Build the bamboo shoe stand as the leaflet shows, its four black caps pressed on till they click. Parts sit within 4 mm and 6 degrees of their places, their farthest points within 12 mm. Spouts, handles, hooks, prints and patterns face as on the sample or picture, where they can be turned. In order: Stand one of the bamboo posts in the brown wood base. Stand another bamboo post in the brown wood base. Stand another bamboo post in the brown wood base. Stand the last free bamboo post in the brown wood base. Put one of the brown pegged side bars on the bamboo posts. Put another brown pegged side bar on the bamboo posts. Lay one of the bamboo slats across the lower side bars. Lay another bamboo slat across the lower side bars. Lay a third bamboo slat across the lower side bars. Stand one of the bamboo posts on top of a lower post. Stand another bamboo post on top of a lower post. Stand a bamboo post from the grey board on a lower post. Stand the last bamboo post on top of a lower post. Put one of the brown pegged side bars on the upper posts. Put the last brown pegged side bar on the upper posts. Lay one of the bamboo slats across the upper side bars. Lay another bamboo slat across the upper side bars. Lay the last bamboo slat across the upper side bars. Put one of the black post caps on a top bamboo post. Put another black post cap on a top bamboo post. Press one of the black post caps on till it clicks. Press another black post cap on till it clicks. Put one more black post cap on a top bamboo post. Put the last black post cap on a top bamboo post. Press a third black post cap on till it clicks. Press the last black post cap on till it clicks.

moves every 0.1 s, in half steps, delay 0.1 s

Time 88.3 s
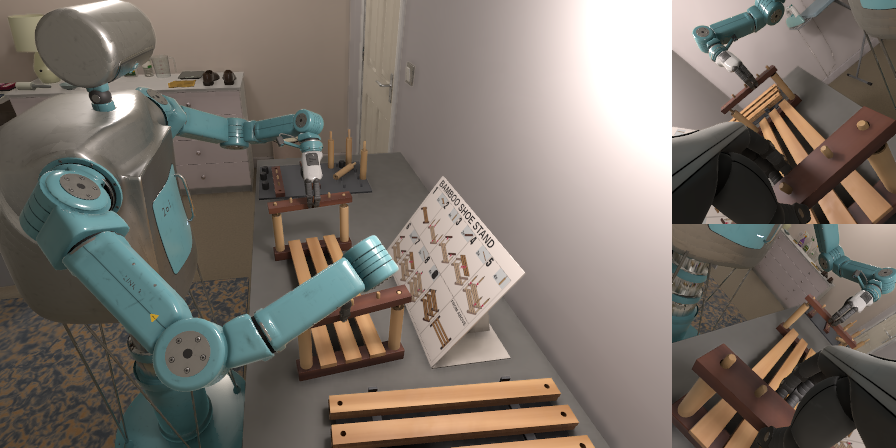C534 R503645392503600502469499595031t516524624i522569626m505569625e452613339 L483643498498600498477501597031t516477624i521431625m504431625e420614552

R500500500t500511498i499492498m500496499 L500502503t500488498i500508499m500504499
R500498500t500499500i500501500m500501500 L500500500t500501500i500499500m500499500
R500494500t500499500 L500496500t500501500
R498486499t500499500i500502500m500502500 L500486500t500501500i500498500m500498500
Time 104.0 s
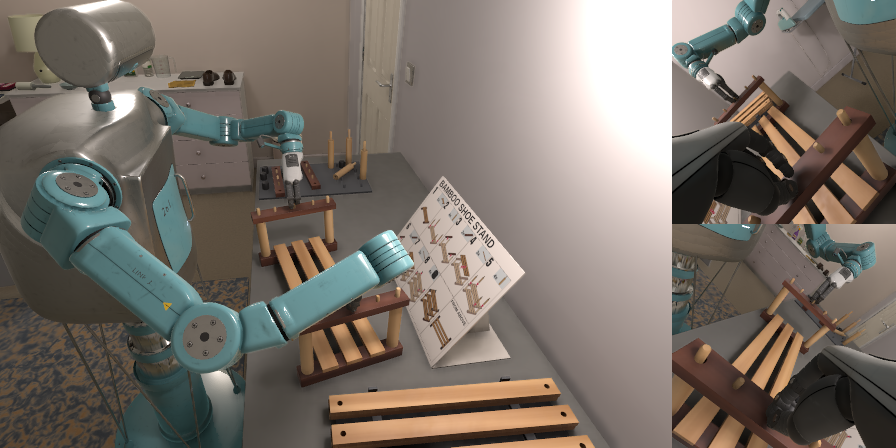C534 R509644393500600499473501596000t515542624i521547624m504554625e456611344 L469643496500600500478500598000t517450621i521431624m504452624e410614558

Lt499499500i500501500m501500500
Lt499503501i500498500m500499501
Li500499500
hold
hold
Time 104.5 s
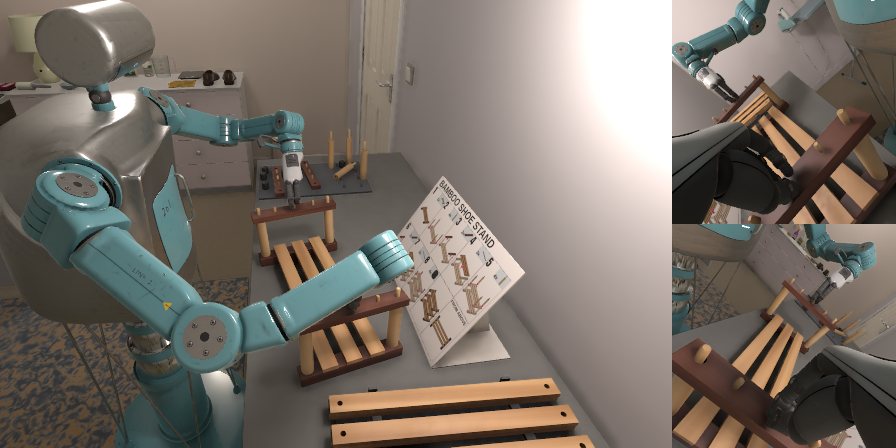C534 R509644393500600499473501596000t515542624i521546624m504554625e456611344 L469643496500600500478500598000t517452622i521428625m504453624e410614558

Lm500498501
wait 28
L501494498t498504501m500496501
L501484498t498511502i500502500m500489502
L503482500t498519502i500504500m500486501
L504486498t499520501m500484501
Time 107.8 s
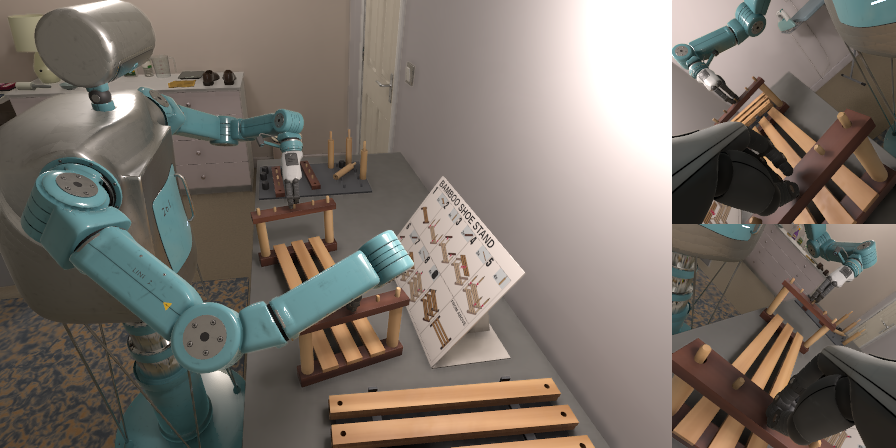C534 R509644393500600499473501596000t515542624i521547624m504554625e456611344 L469642496500600500478500598001t516455623i521428625m504449625e411614558

L505492494m500487500
L507498487t500507500
L507504483
L508506486m500499500
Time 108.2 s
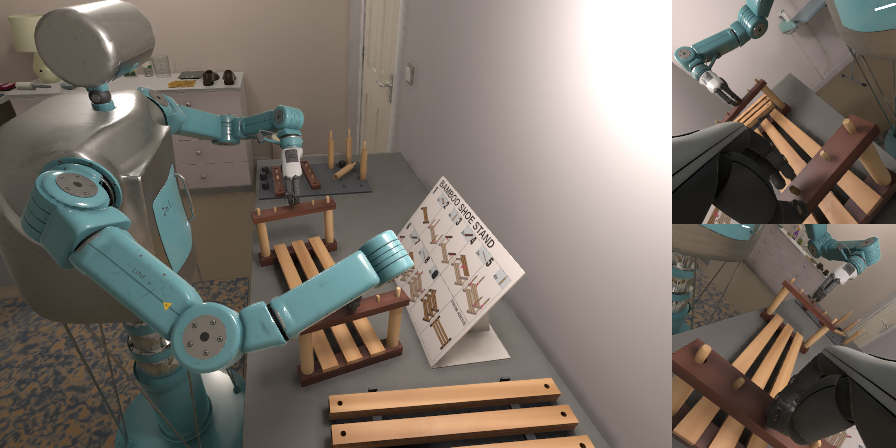C534 R509644393500600499473501596000t515542624i521546624m504554625e456611344 L469640495500600500478500598027t515474624i521431625m504432625e412613557

L506512492
L504518495
L503520500
L503518500
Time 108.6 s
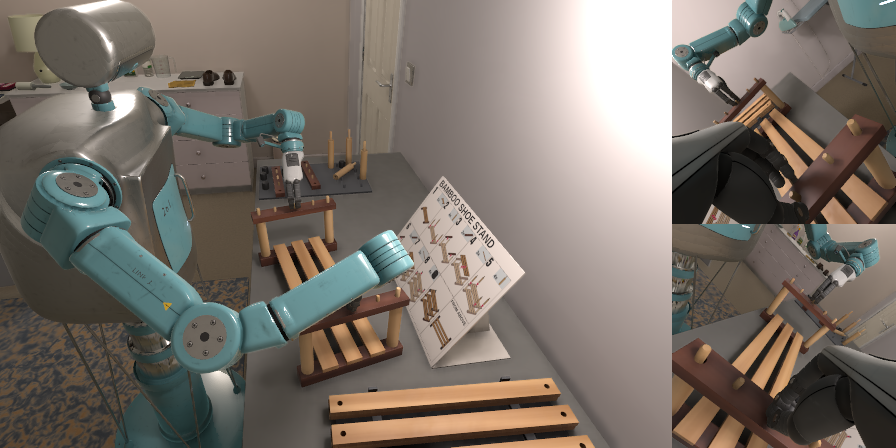C534 R509644393500600500473501596000t515542624i521546624m504554625e456611344 L470642493500600500478500598028t515475624i521431625m504431625e413615556

L503512500
L503506500
hold
hold
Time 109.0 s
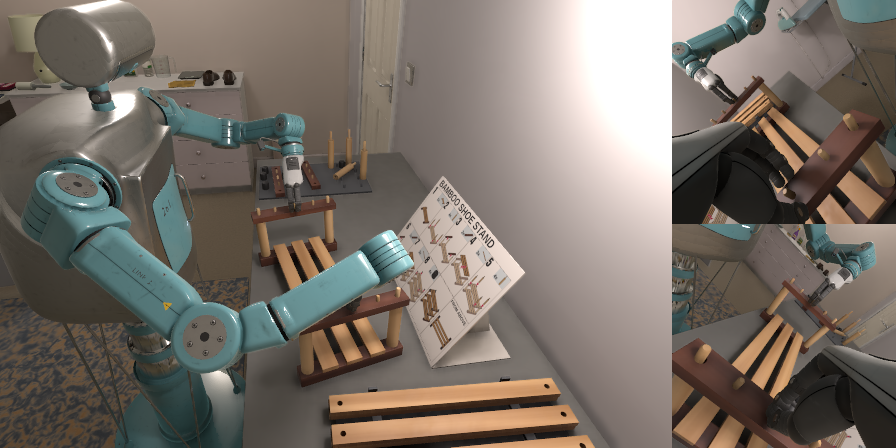C534 R509644393500600500473501596000t515542624i521547624m504554625e456611344 L470644493500600500478500598028t515475624i521431625m504431625e412616556

L504502501t500497500i500502500m500503500
Lt500495500i500504500m500505500
L504500501t500501500
Lt500501500i500504500m500499500
Lt500497499i500501500m500501499
Lt500491498i500503499m500502499
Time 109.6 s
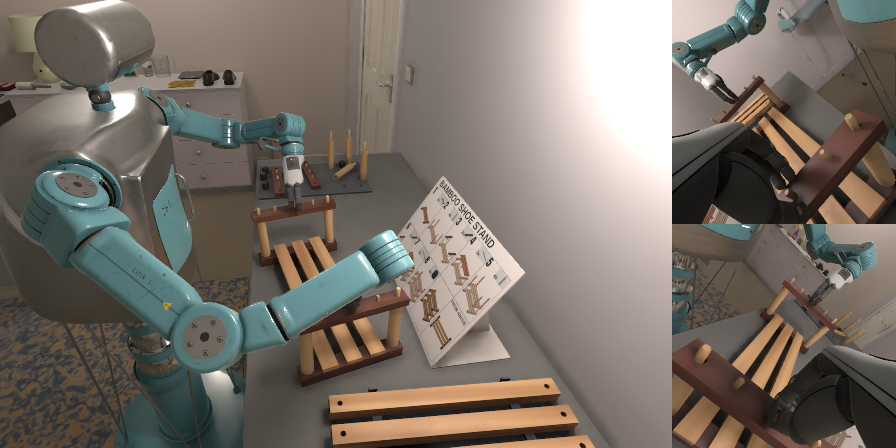C534 R509644393500600500473500596000t515542623i521546624m504554625e456611344 L470644493500600500478500598025t515474624i521435625m504434626e412615556

Lt501487497i500506498m500505498
hold
L507502500
L510502503m500503499
L513502502
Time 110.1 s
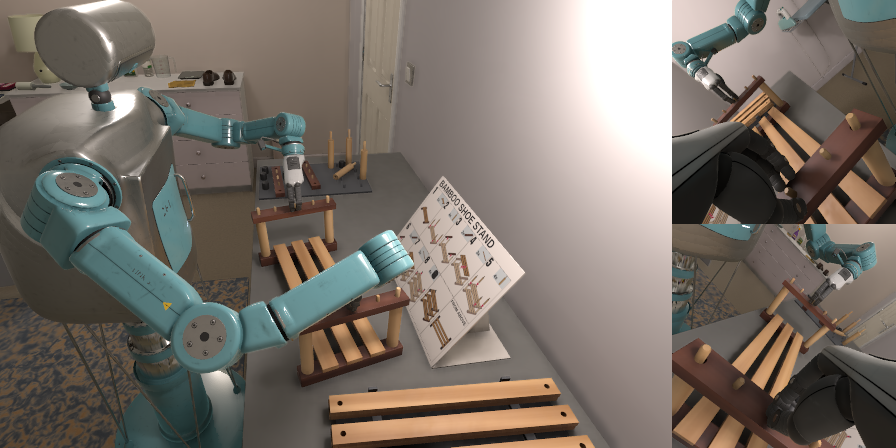C534 R509644393500600500473501596000t515542623i521546624m504554625e456611344 L471644493500600500478500598020t516470624i521433625m504438624e413615556

L516504505
L520504507
L523504506
L524506508
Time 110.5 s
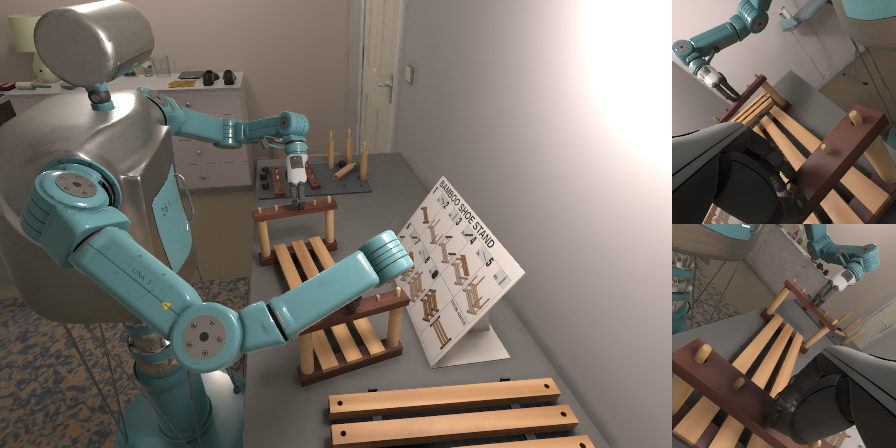C534 R509644393501600500473501596000t515542623i521547624m504554625e456611344 L473643494500600500478500598019t519469624i521432626m504438624e414615555

L526508509
R500528500 L529510508
L529510508
L524508508
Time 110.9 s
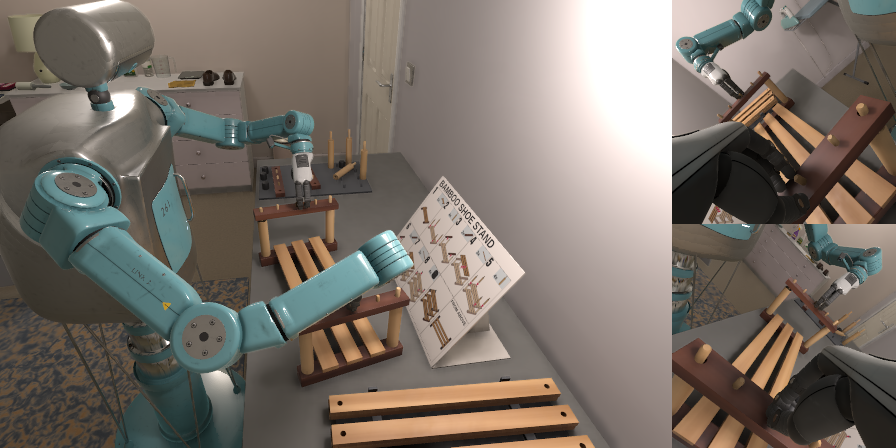C534 R509644393501600500473501596000t515542623i521547624m504554625e456611344 L477643495500600499478500598019t520469623i521432626m504438624e417615553

L523508506
L521510505
L516510505
R500528500500500503500 L514510505
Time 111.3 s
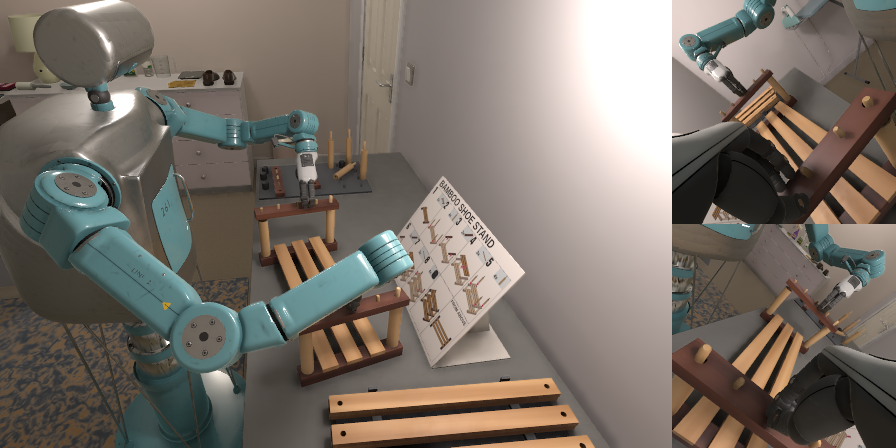C534 R509644393501600500473501596000t515542623i521547624m504554625e456611344 L480643496499600499478501598019t521469624i521432626m504438624e419615553

L512510504
hold
hold
L509504501t495493498i499507498m500499500
L506500502t495499500i500503499m500496501
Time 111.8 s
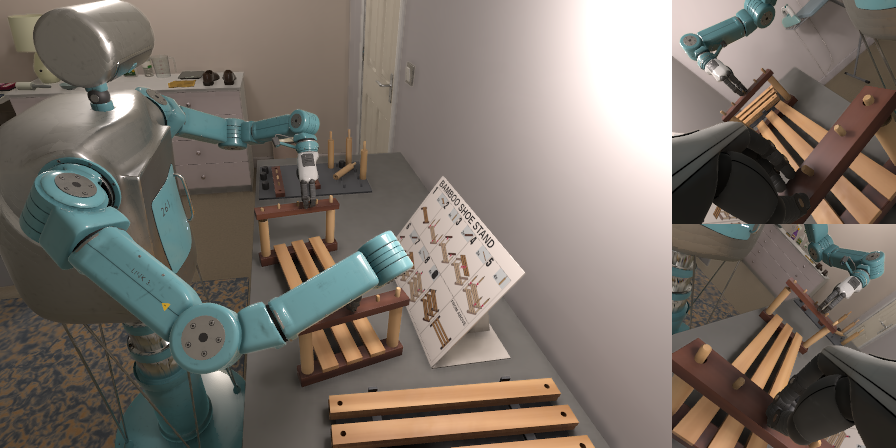C534 R509644393501600500474500596000t515542623i521547624m504554625e456611344 L480643496500600499478500598019t521469624i521432626m504438624e419615552

L498496499t495505501i500499500m500493502
L489494495t495508501i500498500m500493502
L480498490i500497500
R500526500 L477504488m500498500
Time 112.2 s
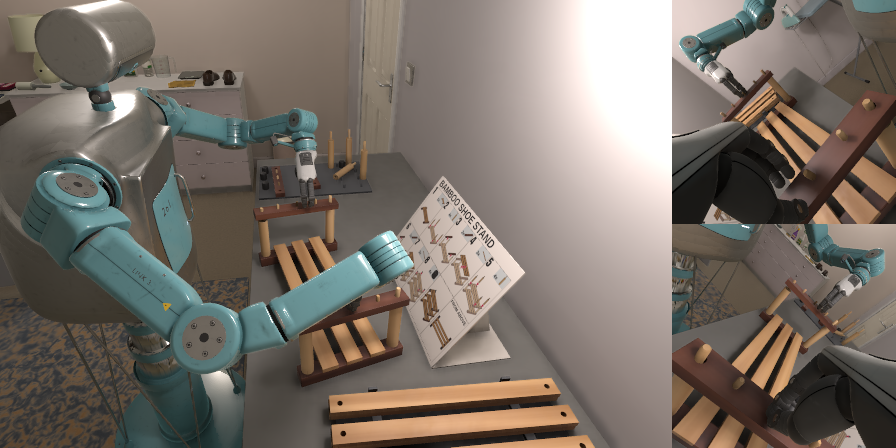C534 R509644393500600500473500596000t515542623i521547624m504554625e456611344 L478642495500600500478500598028t516474624i521431625m504431626e418614553

L478506489
L483506493
hold
L501504498
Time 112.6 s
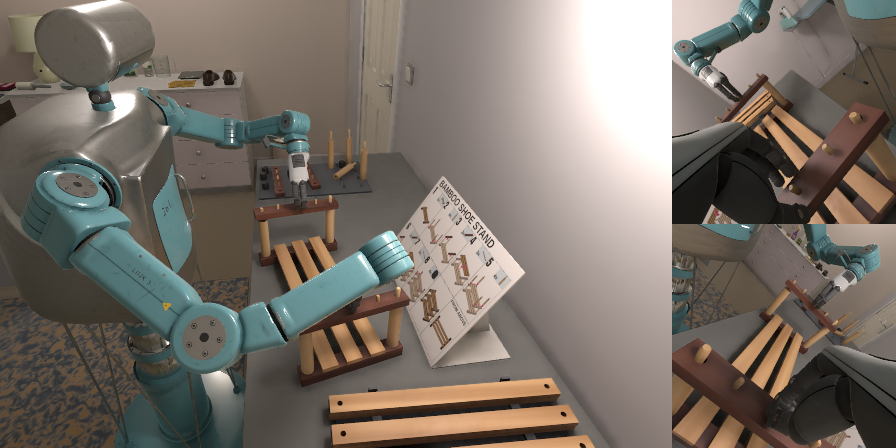C534 R509644393500600500473500596000t515542623i521547624m504554625e456611344 L474643494500600500478500598032t515477625i521430625m504430625e415615555

hold
hold
L498500499t500496500i500502500m500503500
L494498498t500493500i500504500m500505500
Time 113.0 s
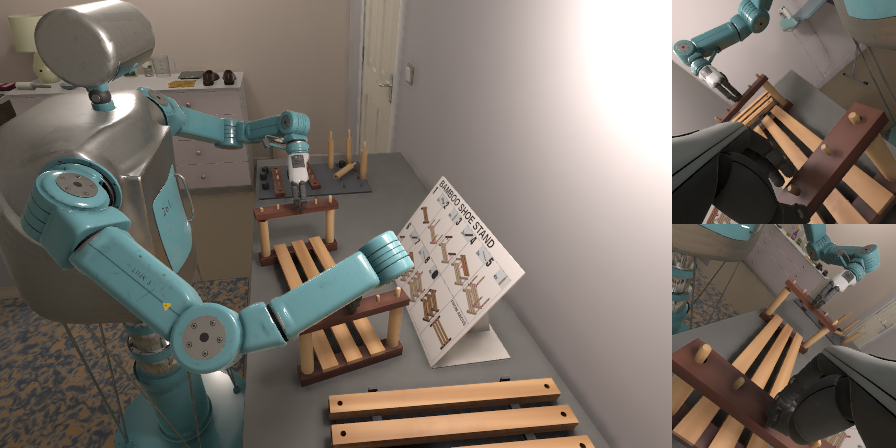C534 R509644393500600500473500596000t515542623i521547624m504554625e456611344 L474643494500600500478500598032t515477625i521430625m504430625e415615555

L494498498i500504500m500505500
Lt500494500i500504500m500505500
Lt500495500i500504500m500505500
Lt500495500i500504500m500505500
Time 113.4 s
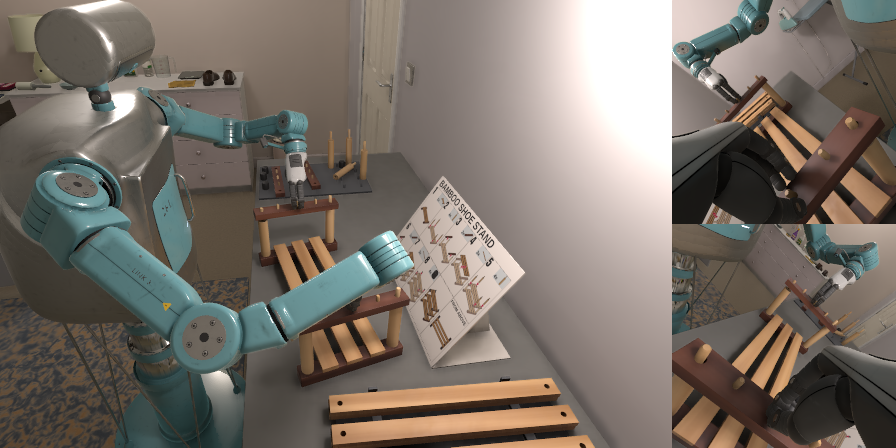C534 R509644393500600500473500596000t515542623i521547624m504554625e456611344 L472642493500600500478500598019t515470625i521434625m504436625e414615555

Lt500495500i500505500m500505500
Lt500495500i500505500m500505500
Lt500495500i500505500m500505500
Lt500495500i500505500m500506500
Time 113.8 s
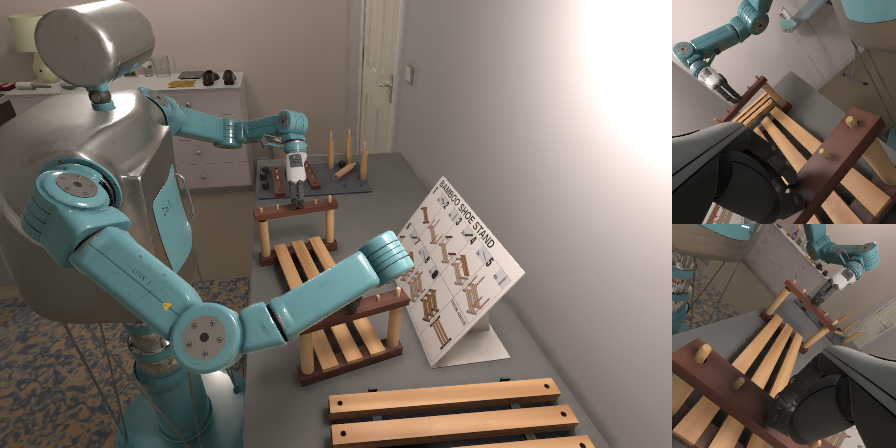C534 R509644393500600500473500596000t515542623i521547624m504554625e456611344 L472642493500600500478500598008t515464625i521440625m504442626e414615555

Lt500495500i500505500m500506500
Lt500499500i500505500m500505500
Li500505500m500501499
R500528497 L503508502t500494498i500502499m500502499
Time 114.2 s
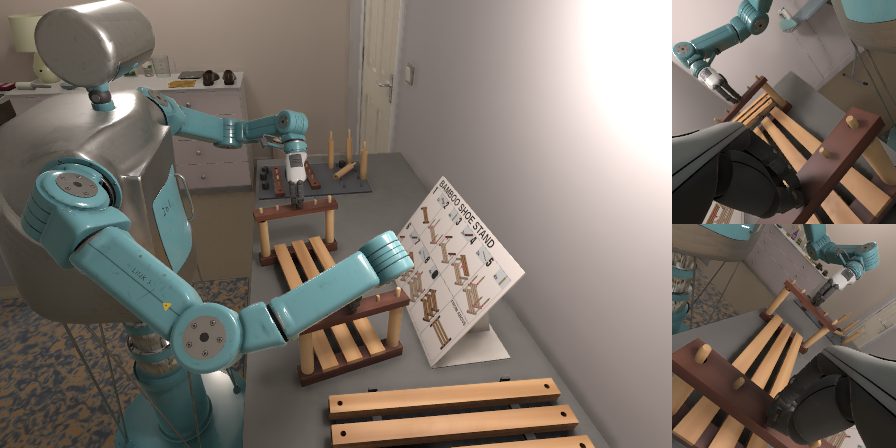C534 R509644393500600500473500596000t515542623i521547624m504554625e456611344 L472642493500600500478500598001t516462625i521445626m504447626e414615555

R501530496 L504514505t500489496i499503498m500502498
R499530494 L503516507t500486495i499505497m500504498
R500530493 L505518506t500487496i499508497
L507520507
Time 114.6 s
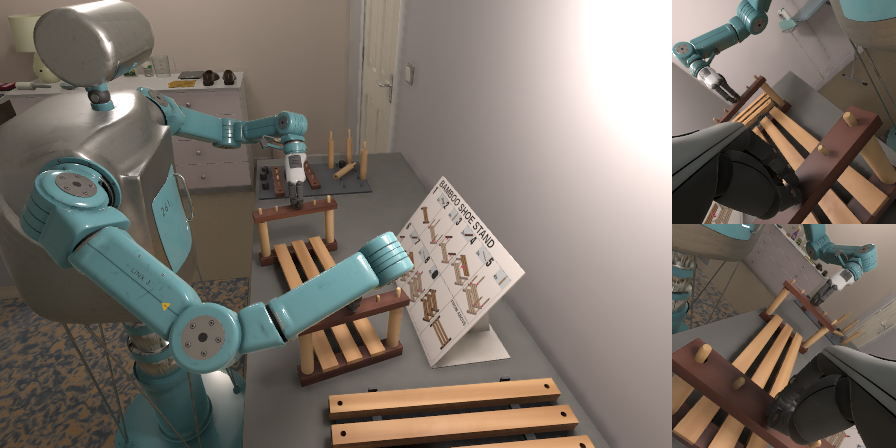C534 R509644393501600500473500596000t515542623i521547624m504554625e456611344 L472643494500600499479501598000t516458624i521443626m504449624e413615556

R502532494 L507522507m500501500
L509524509t500489496m500501500
L510524507
L511524505
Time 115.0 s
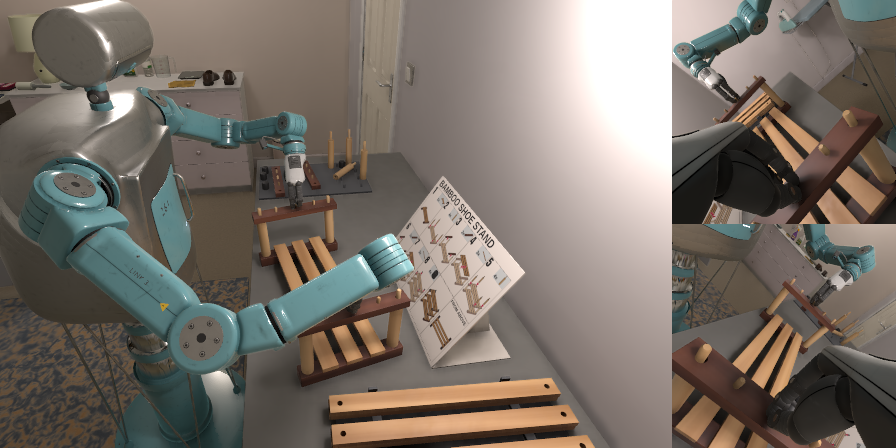C534 R509644392501600501473500596000t515542623i521547624m504554625e456611344 L471644494500600499479501598000t517457624i522443626m504451624e413615556

L511526505
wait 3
L508526506
hold
hold
L510528507
L512530511
L513532512
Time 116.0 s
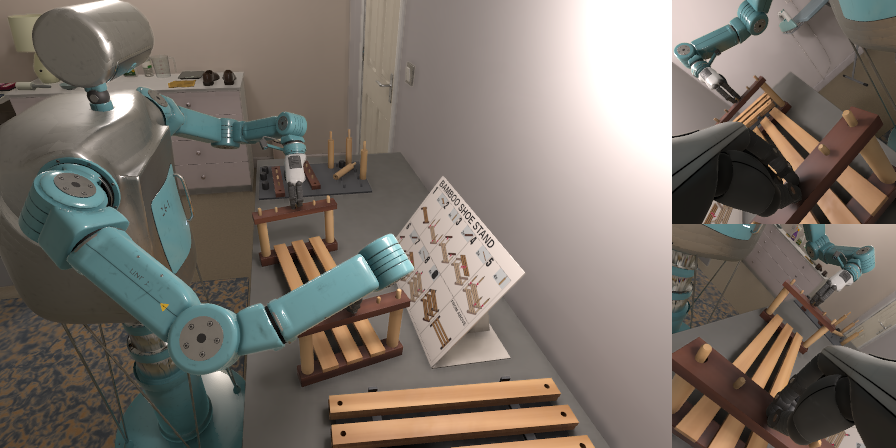C534 R509644392501600501473500596000t515542623i521547624m504554625e456611344 L471644494500600498479502598000t517456624i522443626m504451624e413615556

L514532515
L515532516
L517532517
L519532518
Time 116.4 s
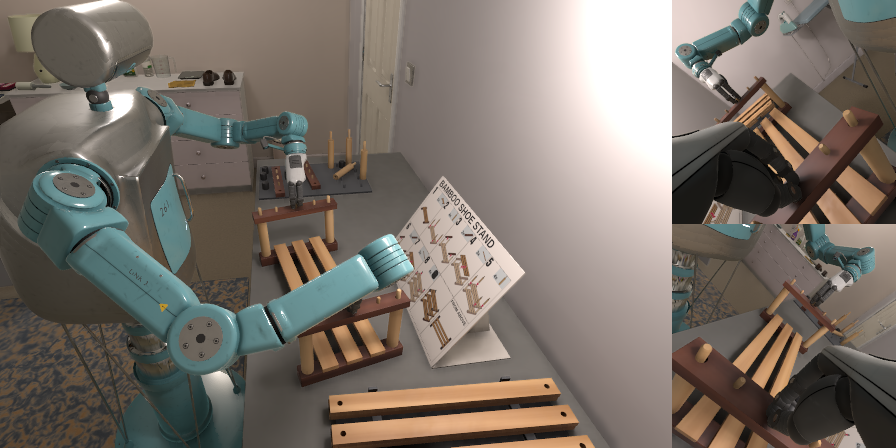C534 R509644392501600501473499596000t515542623i521547624m504554625e456611344 L472644495500600497479502598000t517456624i522442626m504451624e413615556

hold
hold
hold
R501532498
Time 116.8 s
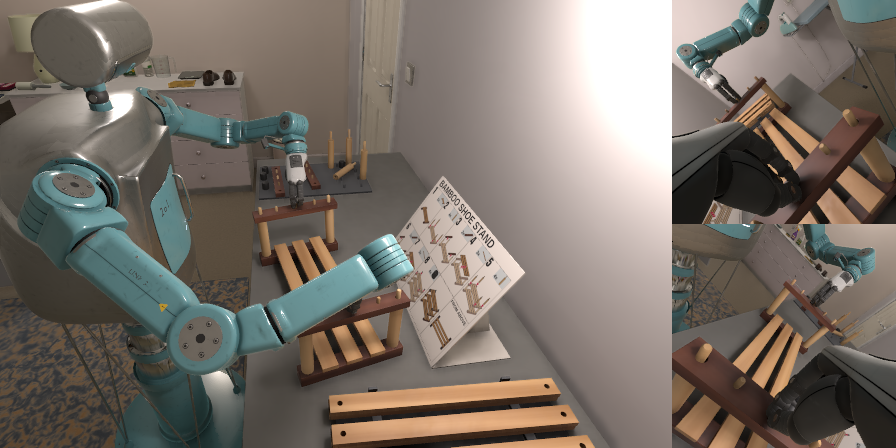C534 R509644392501600501474499596000t515542623i521547624m504554625e456611344 L472644496500600497479503598000t517456624i523442626m504451624e413615556

L516530512
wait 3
L516534512
hold
L518536513
L519536514
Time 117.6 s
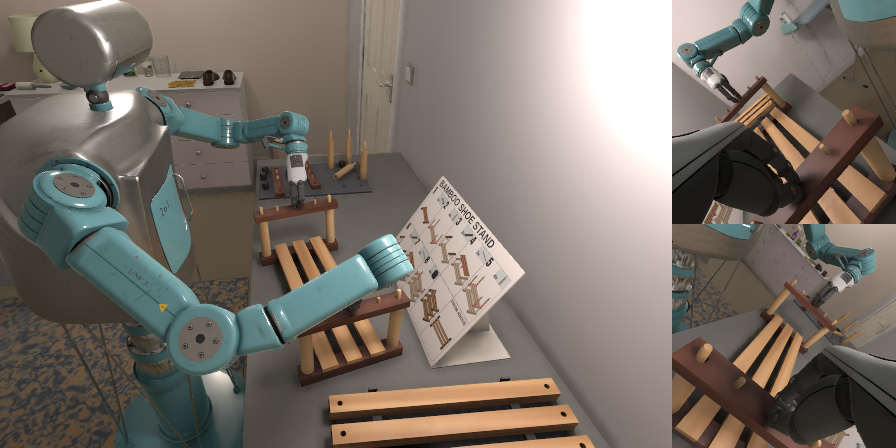C534 R509644392501600501474499596000t515542623i521548625m504554625e456611344 L472644496500600497479503598000t517456624i523442626m504451624e413615556

L521536515
L521538515
R503534500
hold
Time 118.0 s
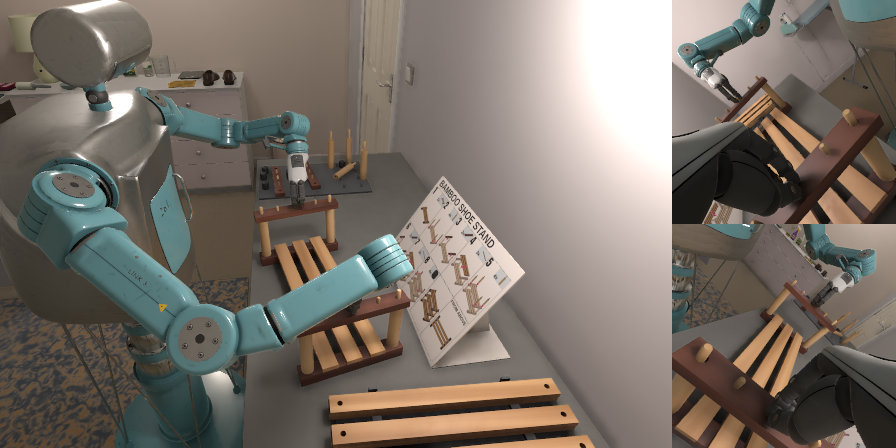C534 R509644392501600501474499596000t515542623i521548625m504554625e456611344 L473644496499600497480503598000t518456624i523442626m504451624e413615556

L517536515
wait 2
L518536513
hold
L519536514
hold
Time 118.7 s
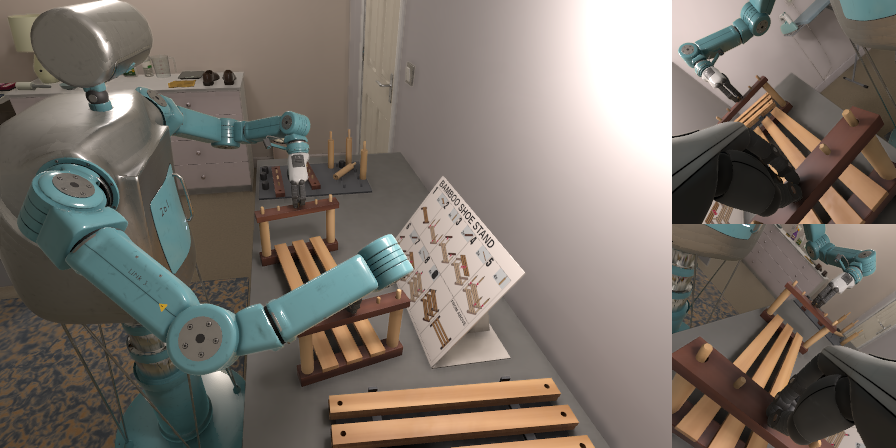C534 R509644392501600501474499596000t515542623i521548625m504554625e456611344 L473644496500600497479503598000t518456624i523442626m504451624e413615556

L518534516
L515534513
L512534511
L507534510
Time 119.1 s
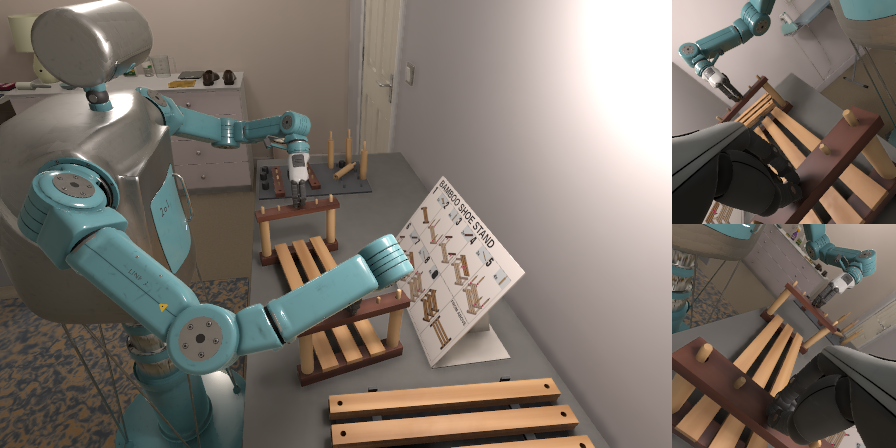C534 R509644392501600501474499596000t515542623i521548625m504554625e456611344 L473644496500600497479503598000t518456624i523442626m504451624e413615556

L506536509
L503536507
L500536507
L500536507
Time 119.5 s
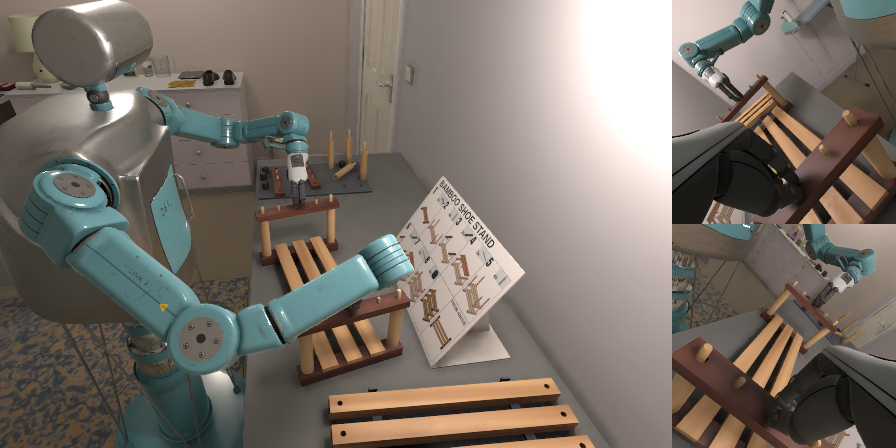C534 R509644392501600501473499596000t515542623i521547624m504554625e456611344 L473644496501600497479503598000t517457624i522443626m504451624e412615556

L501536506
hold
hold
R501524498 L501524506
R501514498 L501512506
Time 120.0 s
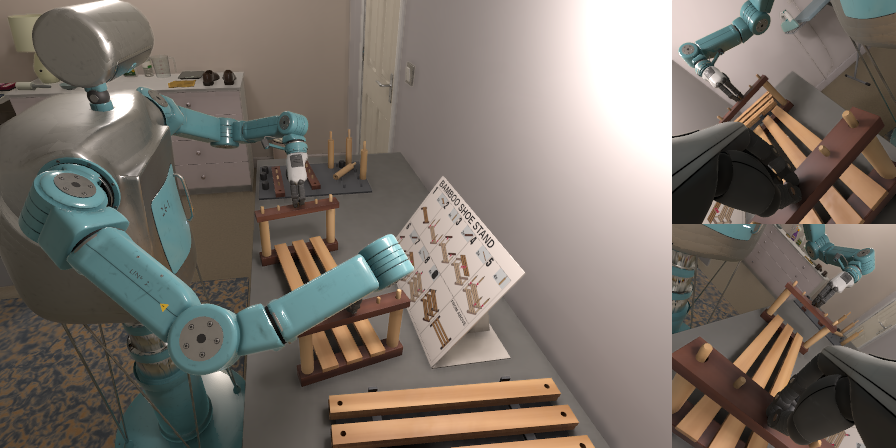C534 R509644392501600501473499596000t515542623i521548625m504554625e456611344 L473644497501600497478503598000t516457624i521443626m504451624e412615556

R501504498 L502502504
R500496500 L502492501m500501499
R500494500 L502490501
Rt503506498i500496499m501496498 Lt500494498i499506498
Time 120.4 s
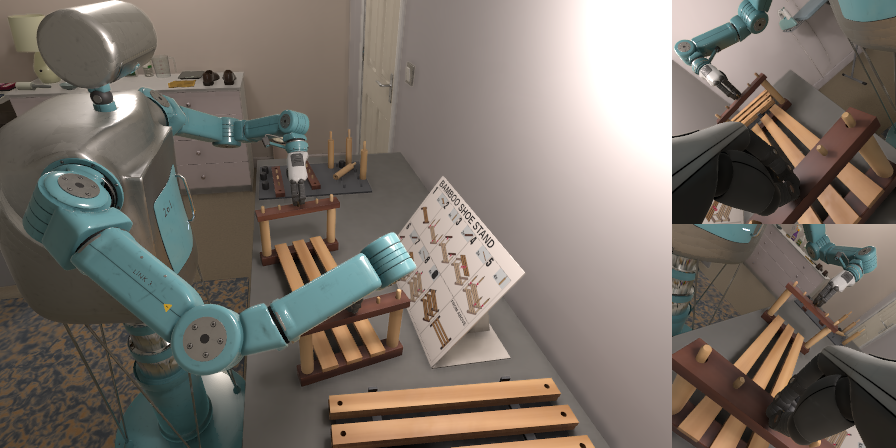C534 R509644392499600500473500596000t513542623i521547624m504555626e456611343 L473643497500600499478500598000t516454623i521446625m504450624e412615557

Lt500496498i499504498m501501499
hold
Rt503503499i499499499 Lt500495498i500505498
Rt503503500m500499500
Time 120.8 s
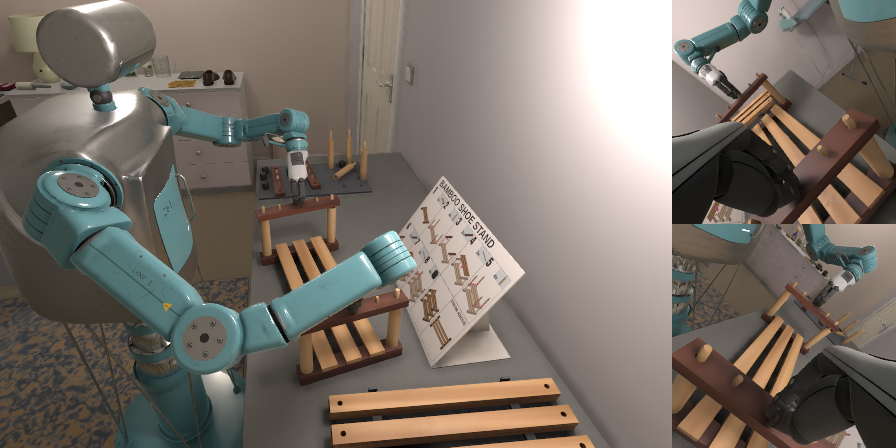C534 R509643392499600500473500596000t513543623i522547625m505552625e456611343 L473642497500600500478500598000t515455623i521445625m504450624e413614557

R499504502t503505499i499498499 L498502499i499506498
Rt504506499 L498500499t501494498m500502500
R500506500t504507498i499496499m500497499
Rt504508497i499495498 L500500500
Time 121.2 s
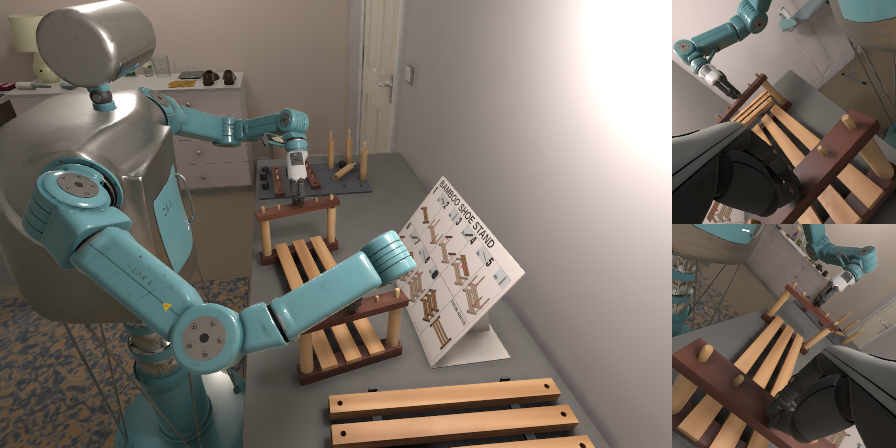C534 R509643392500600500473500596000t512543623i521548625m504553625e456611343 L472642497500600500478500598000t515454623i521446625m504449625e412614557

Rt504509496i499494497m500496498 Lt501493498m500502499
Rt504502499i500499499m500499499
R500502500t503499500i501502500m500502500 L500488500t501496498i500504498m500500499
R500498500t503488501i501514502m500511501 L500464500t500510501i500493500m500489501
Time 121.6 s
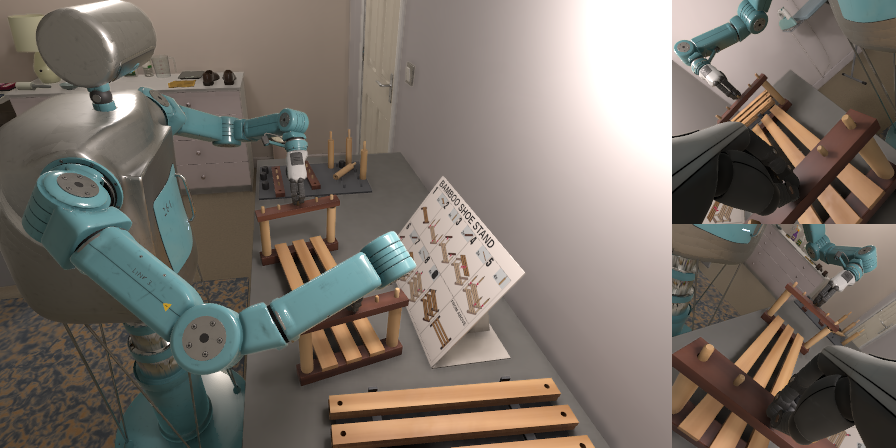C534 R509643392499600500473500596000t512543623i521548624m504552625e456611343 L472642497500600500478500598000t515454623i521445625m504450625e412614557

R500492500t502477501i502522502m500517501 L507448497500496500500t500524501i500482500m499477501
R500488500t502474501i502529502m500520501 L519450491499488502500t500529501i501478500m500479501
R499486502i501523499m500516499 L523464489498478503500i500483500m500483500
R499484502i498517498m500515499 L519482491498470503500m501491500
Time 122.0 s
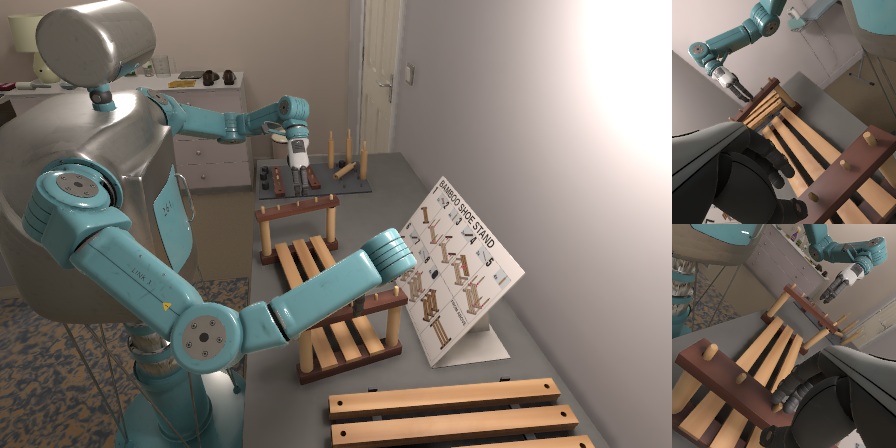C534 R509641391499600500473500596035t514521624i523572627m504570626e456610343 L475632496500600499473501596033t515477624i522428625m503430625e416611556

R500482500t501497500i498504499m500506500 L515494493496464502500t500504500
R500480500i499499500m500502500 L515498493496462502500
R502478504 L517498493496462502500
R501478508 L519500491496462502500
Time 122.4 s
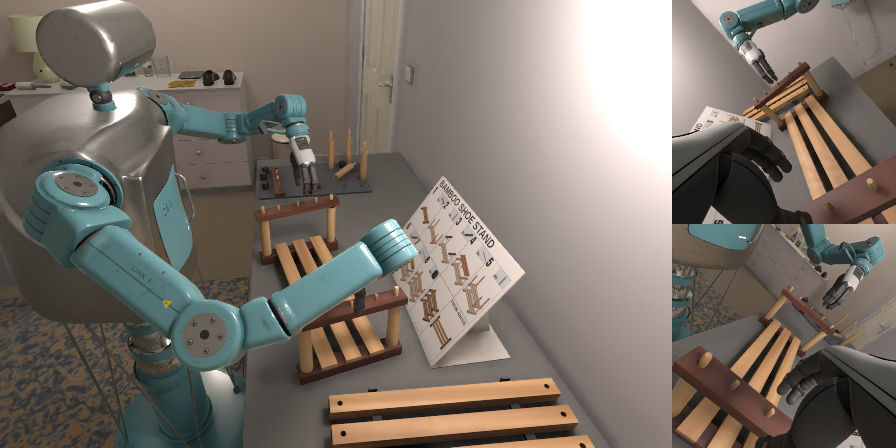C534 R509637392500600500473500596048t515516624i521579625m504579625e457609343 L478630494498600496448502586046t515484624i521423625m504423625e416611556

R501480513500502500500m500499500 L520502490497462500500
R502484514500504500500 L523500489497462500500
R504490515500508500500 L523500489496462502500
R504496515500510500500 L523500489496462502500
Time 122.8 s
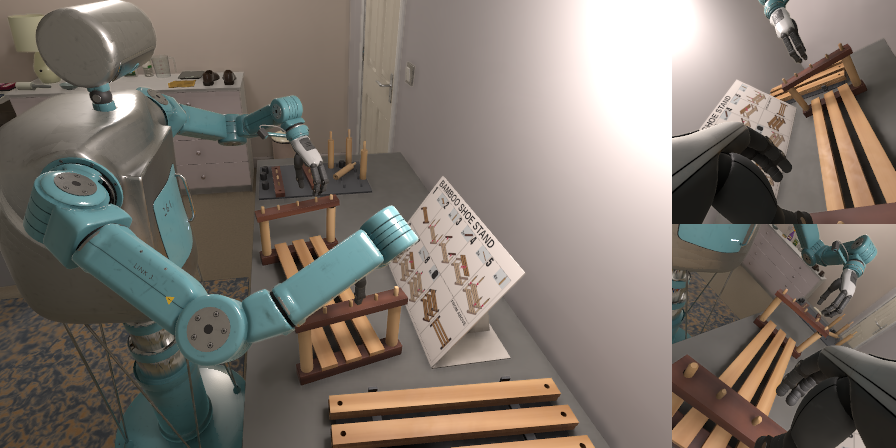C534 R509633394499600500475500597047t515516624i522578625m504578625e459607344 L483630492498600493426503567046t515484624i521423625m504423625e417612555

R501500516500510500500 L523500489496462502500
R502500518500510500500 L521500488496462502500
R503502520500510500500 L521500488496464502500
R504504522500510500500 L523500489497464500500
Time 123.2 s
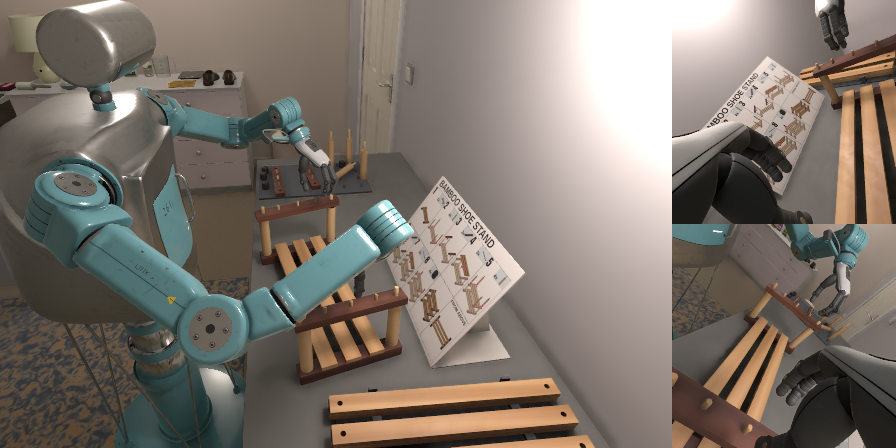C534 R510633399499600500484500599047t515516624i522578625m504577625e459608345 L488630489499599489409503541046t515484624i521423625m504423625e421614551

R504504522500508500500 L523500489497462500500
R502504521500508500500 L523500489496462502500
R502504518501508498500 L523500489496462502500
R503504517501508498500 L521500488496462502500
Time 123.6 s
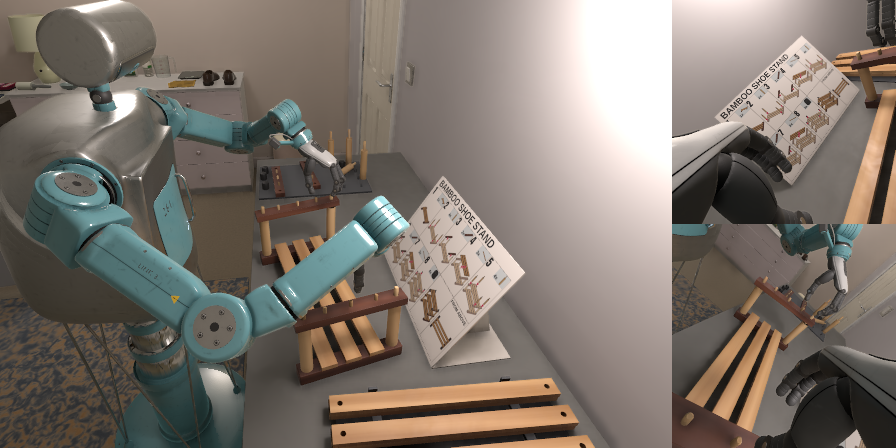C534 R510633403499600500489500599047t515516624i522578625m504577625e459609347 L493630487501599487402503517046t515484624i521423625m504423625e425616547

R504504515500508500500 L521500488496462502500
R502504514500506500500 L523500489497462500500
R501502513500504500500 L521500488499464502500
R500502510500504500500 L520500490498464503500
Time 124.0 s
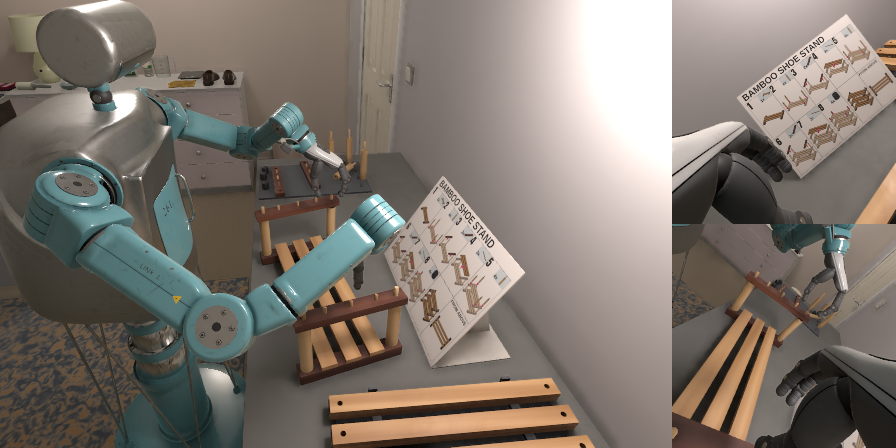C534 R511634406500600500494500600047t515516624i522578625m504577625e459610348 L497630484503599485401502489046t515484624i521423625m504423625e430617541

R501502508500504500500 L519500491496468502500
R503502507 L515500493497476500500
R501500506500502500500 L508500496500486500500
L504500498500494500500
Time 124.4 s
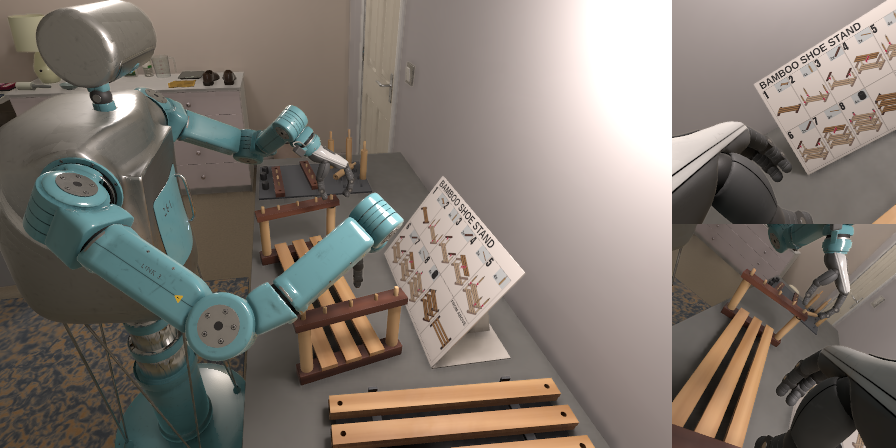C534 R511634408500600500497500600047t515516624i522578625m504577625e459610349 L501630483505598484405500469046t515484624i521423625m504423625e435618534

R500500500
hold
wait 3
R501498498
hold
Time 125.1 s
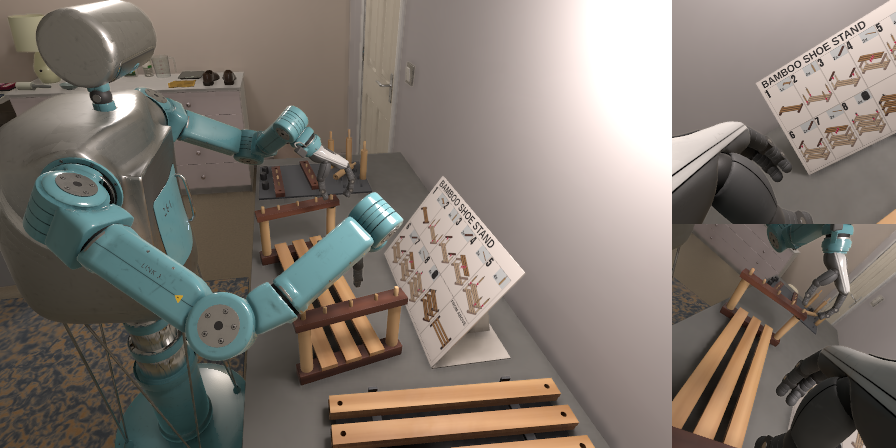C534 R511634408500600500497500600047t515516624i522578625m504577625e459610349 L501630483506598484406500467046t515484624i521423625m504423625e435618533

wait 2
R499498502t500502500i500499500 L498500499t500499500i500501500m500501500
R499498502501500498500t500506500i499497500m500499500
Rt500501500i500499500m500500501
Rt500505500i500497500m500498500
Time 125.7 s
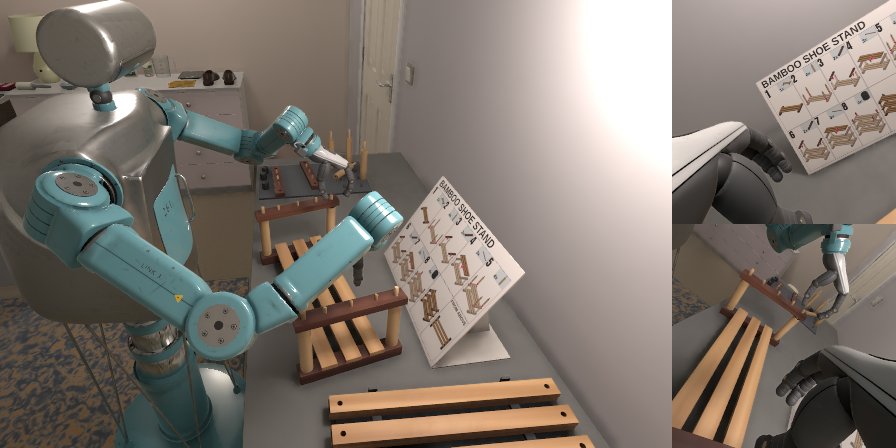C534 R511634408500600500497500600045t515517624i521577625m504577625e459610349 L501630482506598484406500467045t515483624i521423625m504423625e435618533

R500500500t500499500i500500501m500499500
Rt500499500
Ri500501500
B504495501
B510485502
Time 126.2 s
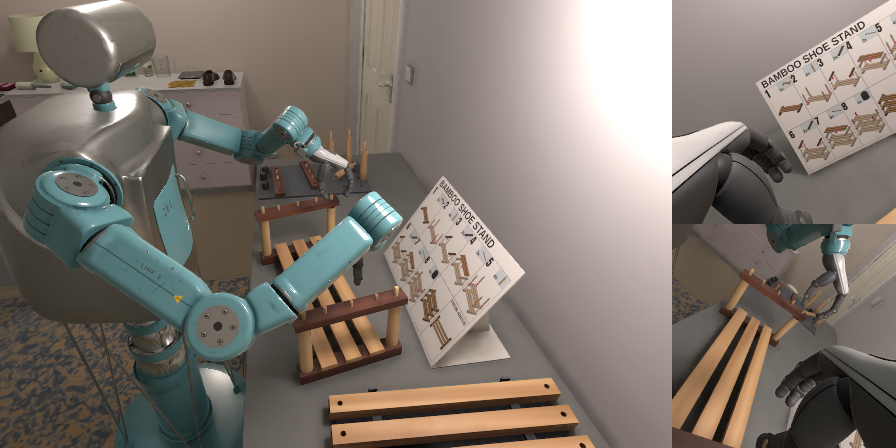C534 R512634408500600500497500600043t515518624i521576625m504576625e460610348 L501630482506598483406500467044t515483624i521424625m504424625e436618532

L504502498502500501500 B517474504
B524465505
L502500497 B529457506
B532452507
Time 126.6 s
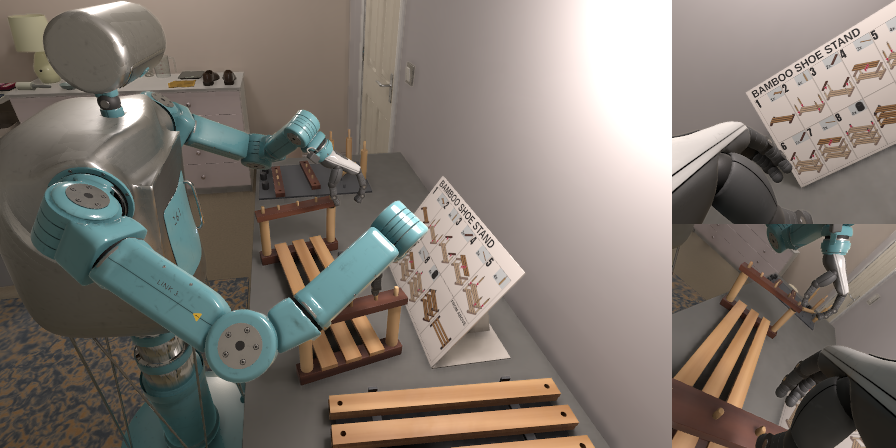C534 R524634396500600500496500600043t515518624i521576625m504576625e473610336 L513630471506599484406500466044t515483624i521424625m504424625e446618520

B534449508
B535449508
R500500500 B534450507
B531454506
